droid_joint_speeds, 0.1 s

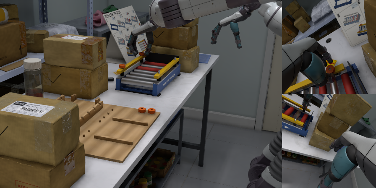R joints -19 22 52 138 44 -81 5, 304 -562 167, 0 0 -100, 94 -34 0, 119, tips 21 -14 152, 30 130 154, 6 130 155. L joints 86 -19 -91 55 31 -77 84, 710 -412 114, 1 0 -100, -100 -3 -1, 34, tips 22 -31 153, 34 -85 154, 9 -85 154. Torso joints 515. Base. Camera 146 1513 617, 26 -90 -34, -96 -29 3

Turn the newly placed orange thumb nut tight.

[0.00, 0.00, 0.00, 0.01, -0.01, -0.01, 0.01, 0.00, 0.000, 0.000, 0.000, 0.000, 0.000, 0.000, 0.000, 0.000, 0.000, -0.01, 0.03, 0.00, 0.07, -0.01, -0.03, 0.02, 0.75, 0.004, -0.021, -0.001, -0.003, 0.030, 0.000, -0.001, 0.034, 0.002, 0.000, 0.000, 0.000, 0.00]
